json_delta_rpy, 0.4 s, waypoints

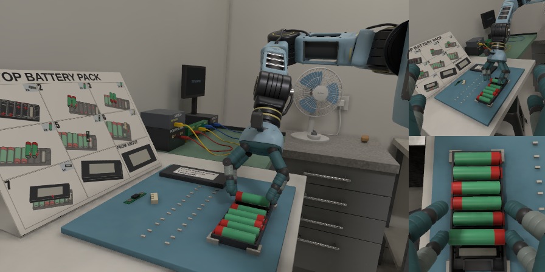R 405 -9 62, 18 50 -85, 94 -33 0, 56, tips 19 -37 131, 19 36 131, -19 38 131, -19 -39 131. L 312 329 289, 35 -94 -7, -91 -32 -26, 112, tips 19 66 131, 19 -66 131, -19 -66 131, -19 66 131. Base. Camera 474 488 276, 5 -97 -22, -100 -6 4

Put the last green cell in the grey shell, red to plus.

{"right": {"position": {"x": 1.1, "y": -0.1, "z": -14.3}, "rotation": {"roll": -0.1, "pitch": 0.1, "yaw": 0.5}, "grip": 0.54, "thumb": {"thumb_x": 0.0, "thumb_y": -5.1, "thumb_z": 0.0}, "index": {"index_x": 0.0, "index_y": 5.7, "index_z": 0.0}, "middle": {"middle_x": 0.0, "middle_y": -3.8, "middle_z": -0.6}, "ring": {"ring_x": 0.0, "ring_y": 4.8, "ring_z": -0.6}}, "left": {"position": {"x": -0.1, "y": -0.2, "z": 0.1}, "rotation": {"roll": 0.1, "pitch": -0.1, "yaw": 0.0}}}
